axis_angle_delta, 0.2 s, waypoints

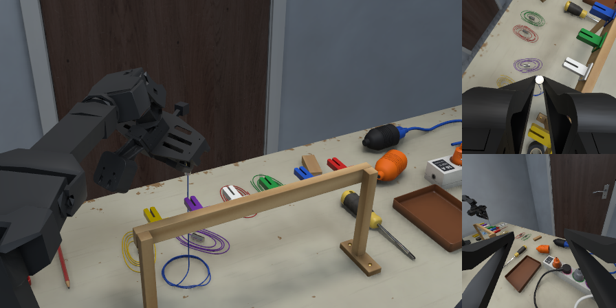R 268 -500 317, 72 69 -10, 68 -73 -10, 66. L 356 222 221, 24 -44 -87, -88 -47 -1, 9. Camera -404 472 739, 78 -34 -53, -39 -92 1

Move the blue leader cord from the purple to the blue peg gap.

right position: 0.0 0.0 0.0; rotation: 0.93 0.36 -0.13 0.1
left position: 1.5 -2.2 0.8; rotation: 0.01 0.01 -1.00 6.4; gripper: 0.7
